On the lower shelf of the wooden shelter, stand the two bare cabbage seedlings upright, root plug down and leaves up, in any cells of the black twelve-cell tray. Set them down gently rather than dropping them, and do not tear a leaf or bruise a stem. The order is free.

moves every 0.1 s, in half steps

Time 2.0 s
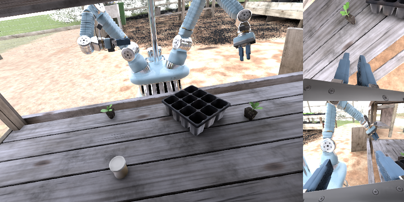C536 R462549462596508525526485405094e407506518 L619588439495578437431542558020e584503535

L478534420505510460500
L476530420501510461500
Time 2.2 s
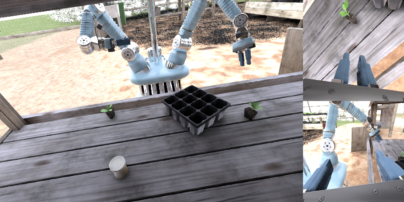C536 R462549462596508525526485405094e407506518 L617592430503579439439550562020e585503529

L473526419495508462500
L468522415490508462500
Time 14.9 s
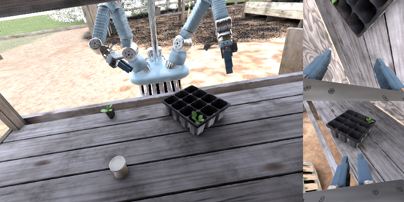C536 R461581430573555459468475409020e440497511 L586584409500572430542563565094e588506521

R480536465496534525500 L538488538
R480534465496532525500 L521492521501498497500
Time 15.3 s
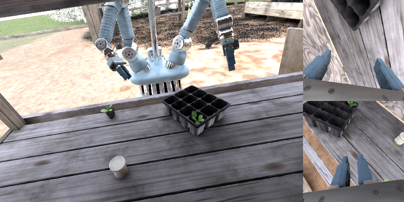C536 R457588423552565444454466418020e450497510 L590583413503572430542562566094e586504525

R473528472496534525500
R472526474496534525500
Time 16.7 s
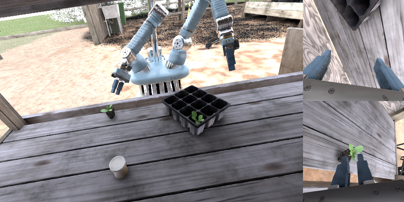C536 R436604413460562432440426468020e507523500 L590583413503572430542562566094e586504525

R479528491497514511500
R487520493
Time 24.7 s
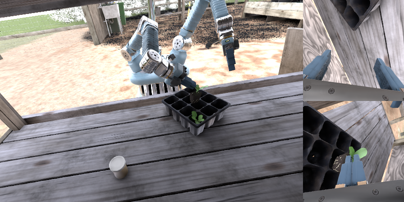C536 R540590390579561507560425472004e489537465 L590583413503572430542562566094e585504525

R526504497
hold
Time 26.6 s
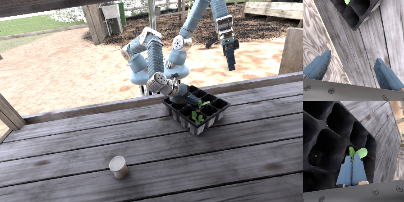C536 R543613389580560508559424472013e492548460 L590583413503572430542562566094e586504525

hold
hold
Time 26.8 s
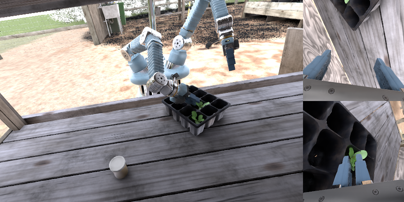C536 R544613389580560508559424472014e492548460 L590583413503572430542562566094e586504525

R493488499
R478478498
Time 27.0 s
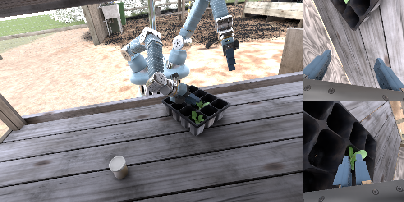C536 R543612389580560508559424472014e492548460 L590583413503572430542562566094e586504525

R469470499
R467468498
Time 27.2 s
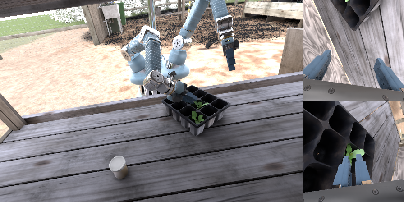C536 R540609389580560507559424472014e490546460 L590583413503572430542562566094e586504525

R476474498
R486486499
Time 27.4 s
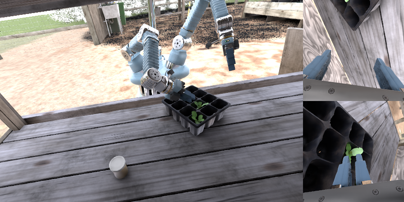C536 R537607389580560508559424472014e489544460 L590583413503572430542562566094e586504525

hold
hold
hold
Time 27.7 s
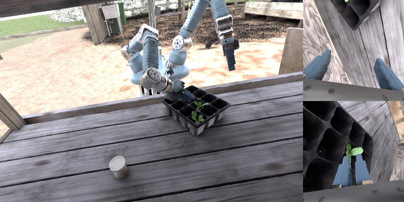C536 R537607389580560508559424472014e489544460 L590583413503572430542562566094e586504525

R498474501
R495450503500500500514e499482510
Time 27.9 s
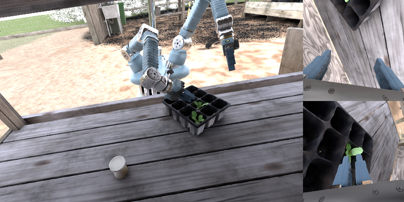C536 R537606389580560508559424472014e489543460 L590583413503572430542562566094e586504525

R481428506498502501500e495464519
R465424511497504502525e490452526
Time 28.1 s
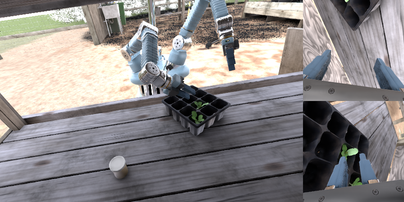C536 R536599389580560507559424472028e488540462 L590583413503572430542562566094e586504525

R436434513491510508500e489436541
R416456517485516515523e493432552
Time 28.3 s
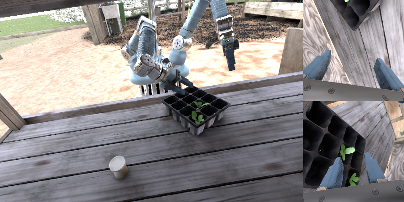C536 R530592390579562503560425473047e487533466 L590583413503572430542562566094e586504525

R403472520483520519500e494432558
R399482520481522520523e495438560
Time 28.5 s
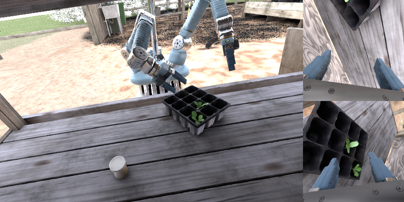C536 R521589392575566494563427473065e486526472 L590583413503572430542562566094e586504525

R397484521481522520500e494446558
R397484521481522520516e494454558
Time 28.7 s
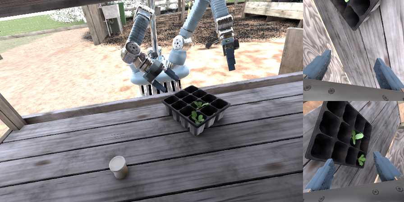C536 R510588394569570483565429472084e486520478 L590583413503572430542562566094e586504525

R397482521481522520500e495458556
R396482519482522521500e495462553
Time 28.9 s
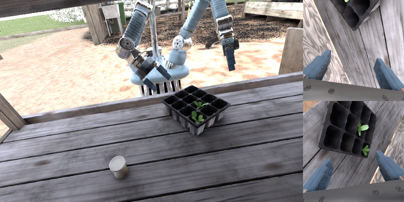C536 R500586396563573473567432472094e485516484 L590583413503572430542562566094e586504525

R399482520484522520500e494468547
R405484519486518517500e493476541
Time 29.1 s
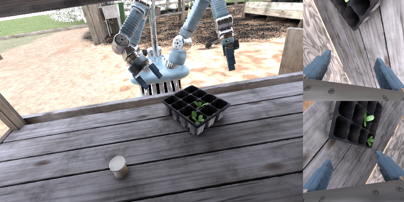C536 R490585398556575465570435470094e484512489 L590583413503572430542562566094e586504525

R425488517490512510500
R447490511494506506500
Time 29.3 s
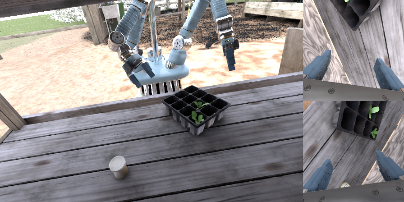C536 R482584400551576459571436469094e483510492 L590583413503572430542562566094e586504525

R472494507
hold
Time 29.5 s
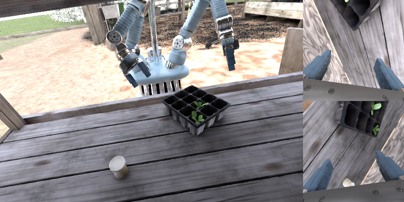C536 R479583401550576458571436470094e481509493 L590583413503572430542562566094e586504525

R498498501501500502500
hold
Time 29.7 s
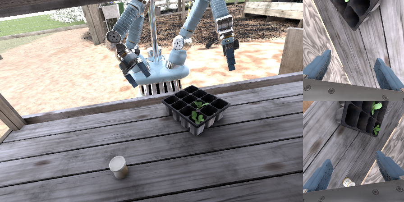C536 R479583401550576458571437469094e481509493 L590583413503572430542562566094e586504525

hold
hold
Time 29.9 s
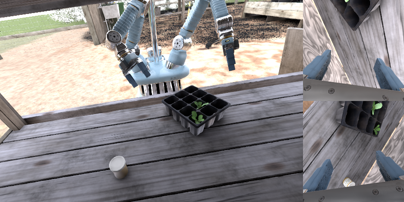C536 R479583401549576458571437469094e482509493 L590583413503572430542562566094e586504525

hold
hold
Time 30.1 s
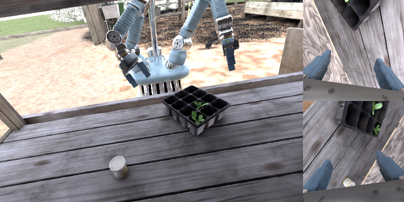C536 R479583401549576458571437469094e482509493 L590583413503572430542562566094e586504525

hold
hold
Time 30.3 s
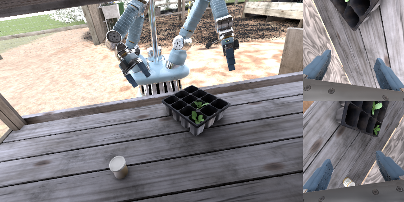C536 R479583401549576458571437469094e482509493 L590583413503572430542562566094e586504525

hold
hold
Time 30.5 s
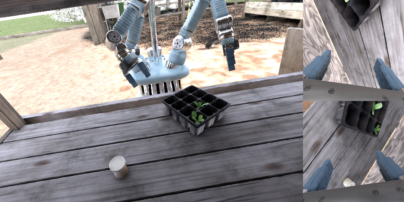C536 R479583401549576458571437469094e482509493 L590583413503572430542562566094e586504525

done
